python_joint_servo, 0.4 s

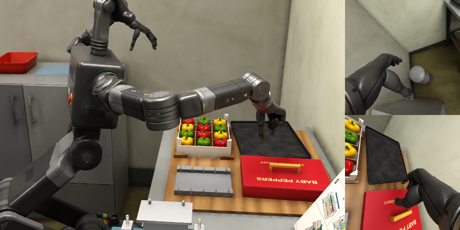R joints 132 75 -117 88 108 -58 -28, 537 -443 939, 8 -9 -99, 82 57 2, 32, tips 15 14 125, 15 79 126, 6 44 74, -10 41 66, -21 39 59. L joints -44 80 102 123 96 -99 24, 323 431 1051, 0 0 -100, -100 0 0, 96, tips 15 12 123, 21 -106 124, 4 -106 125, -13 -107 122, -28 -104 102. Torso joints 183. Base. Camera -146 -1572 1517, 28 89 -37, 96 -29 1
right.servo_j([2.310, 1.318, -2.038, 1.539, 1.890, -1.018, -0.494])
right.gripper.move(0.032)
right.move_thumb(0.015, 0.014, 0.125)
right.move_index(0.015, 0.079, 0.126)
right.move_middle(0.006, 0.044, 0.074)
right.move_ring(-0.010, 0.041, 0.066)
right.move_little(-0.021, 0.039, 0.059)
left.servo_j([-0.776, 1.404, 1.780, 2.145, 1.682, -1.734, 0.418])
left.gripper.move(0.096)
left.move_thumb(0.015, 0.012, 0.123)
left.move_index(0.021, -0.106, 0.124)
left.move_middle(0.004, -0.106, 0.125)
left.move_ring(-0.013, -0.107, 0.122)
left.move_little(-0.028, -0.104, 0.102)
torso.move(0.183)
base.move(0.000, 0.000, 0.000)

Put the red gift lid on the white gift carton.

right.servo_j([2.193, 1.237, -1.974, 1.150, 2.219, -1.226, -1.172])
right.move_index(0.015, 0.078, 0.126)
right.move_ring(-0.010, 0.041, 0.065)
